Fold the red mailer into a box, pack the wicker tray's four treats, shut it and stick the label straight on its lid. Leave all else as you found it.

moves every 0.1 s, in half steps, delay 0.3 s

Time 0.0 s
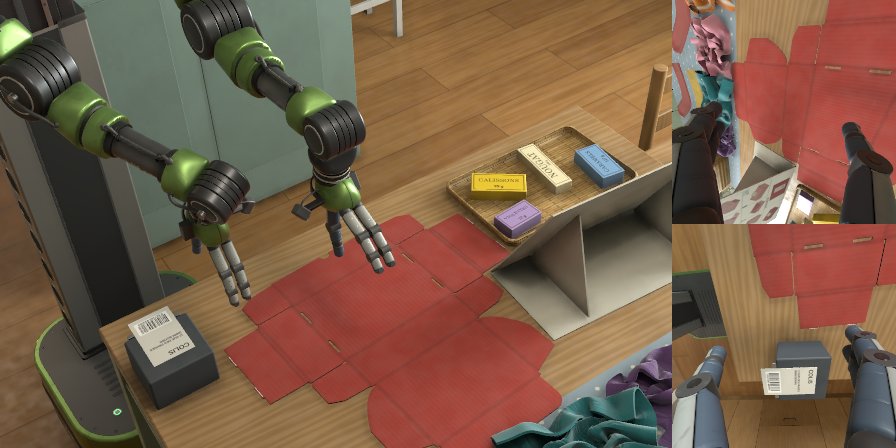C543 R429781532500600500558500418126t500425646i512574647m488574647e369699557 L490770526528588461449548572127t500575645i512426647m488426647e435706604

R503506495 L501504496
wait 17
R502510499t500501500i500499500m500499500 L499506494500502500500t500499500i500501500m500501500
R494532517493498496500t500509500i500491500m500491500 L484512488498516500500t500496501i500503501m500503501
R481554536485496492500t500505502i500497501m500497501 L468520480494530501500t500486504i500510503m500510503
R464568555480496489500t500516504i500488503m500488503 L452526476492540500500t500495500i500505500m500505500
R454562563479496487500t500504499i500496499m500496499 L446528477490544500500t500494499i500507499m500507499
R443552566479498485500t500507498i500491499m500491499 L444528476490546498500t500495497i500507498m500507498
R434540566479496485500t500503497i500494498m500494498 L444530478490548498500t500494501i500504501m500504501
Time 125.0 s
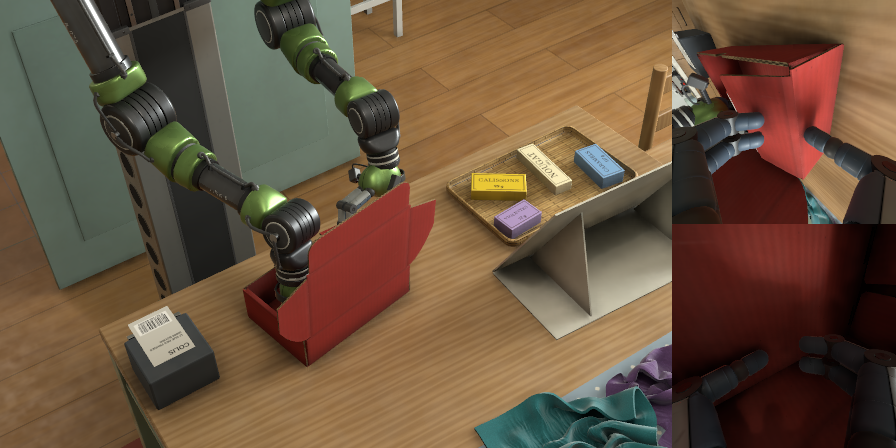C543 R478816535548585520565450557030t500476629i512523630m488522630e397738581 L490801567464567435569566530039t500528629i512473630m488473631e457745670

Rt500488506 L502522500531482464500m500502500
L501520502531482464500t500498500i500503501
L501522502528486470500m500502500
L503522503522488477500
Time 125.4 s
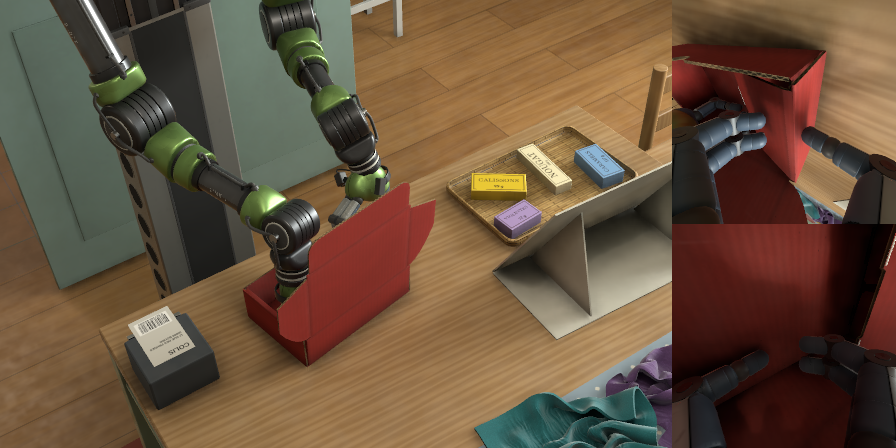C543 R477816535548585520565450557029t500476629i512523630m488522630e397738581 L490805567488584447577542549033t500525628i512475629m488476630e459745667

L508524508516492485500
L512524511
L510520511502500499500
L507512506497502503500i500502500
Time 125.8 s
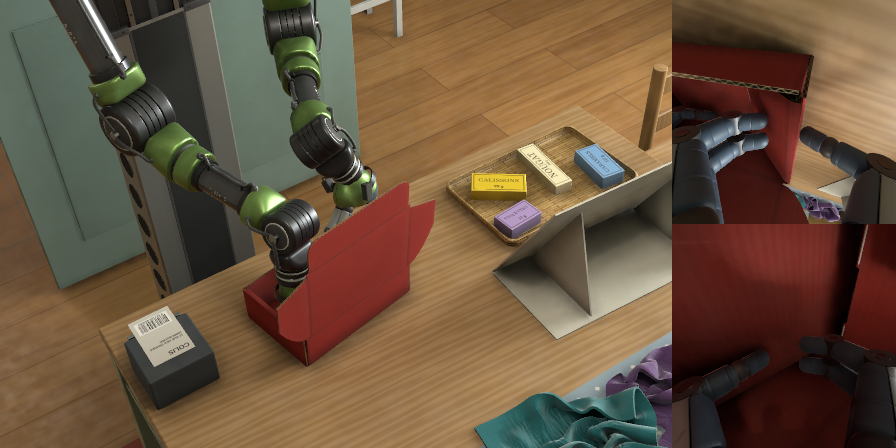C543 R477816535548585520565450557029t500477629i512523630m488522630e397738581 L490807568506591460577521560030t500524628i512476629m488478630e460745661

L505508503494504509500
L507508504493506511500t500498499i500504499m500502499
L509508506491506512500t500497499i500505499
L509508504490506514500t500497499i500506498m500503499
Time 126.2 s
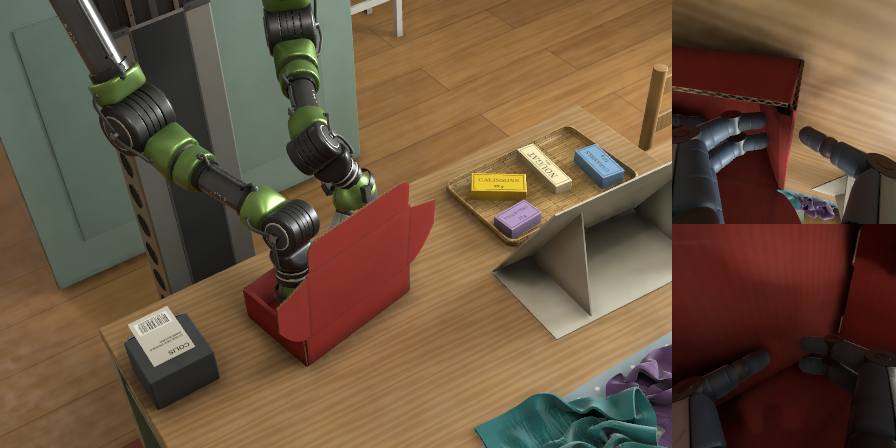C543 R477816535548585520565450557028t500477629i512523630m488522630e397738581 L491809569511592463577516562030t500523628i512475630m488478630e460745661

L508510502488506514500t500497499i500507498
L506512499488506514500t500497499m500504499
L504512501488506514500t500496499i500508497m500505499
Rt500487507 L504508501488508514500m500505499
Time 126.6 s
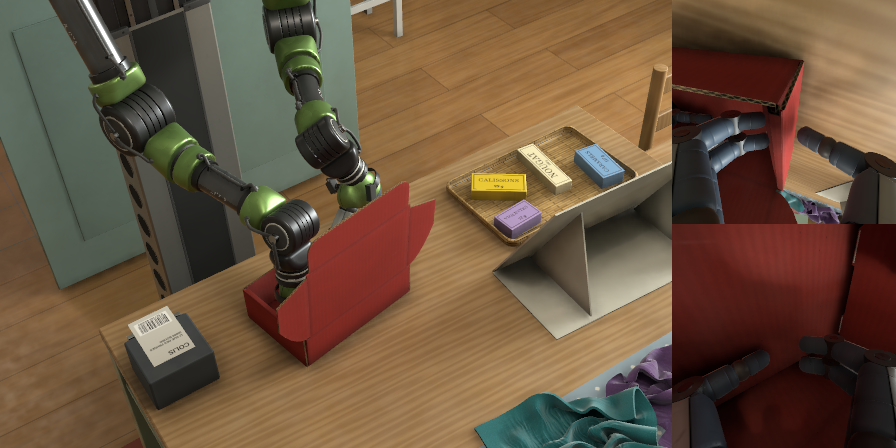C543 R477816535548585520565450557028t500477629i512523630m488522630e397738581 L491809570503591458577524559028t500521627i512475631m488479630e460745664

L506506501490508514500t500496499i500508498m500505499
L506504501490506514500t500496499i500508498m500506499
L506504501490506514500t500496499i500508498
Rt500486506 L506502501489506512500t500495498i500509496m500506498
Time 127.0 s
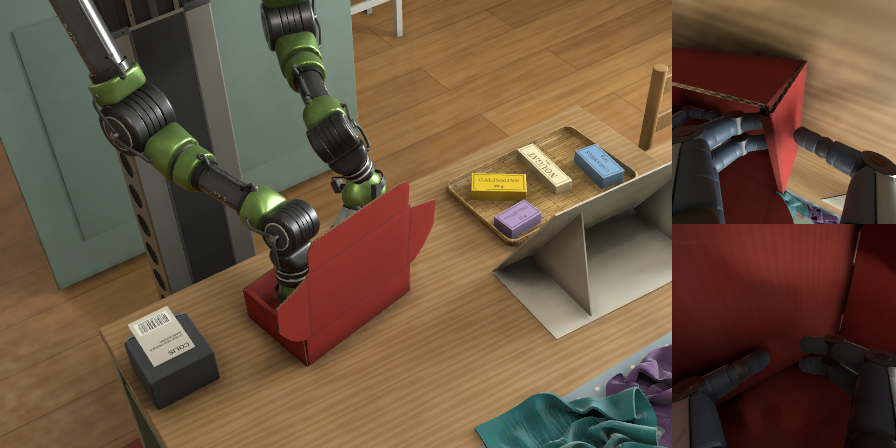C543 R477816535548585520565450557028t500477629i512523630m488522630e397738581 L491810569495587452577534554021t500517626i512478630m488481629e459745667

Lt500495498i500509496m500507497
Rt500485506 Lt500494498i500509496m500508497
Lt500494498i500509496
L504502501500500502500t500493497i500509496m500508497
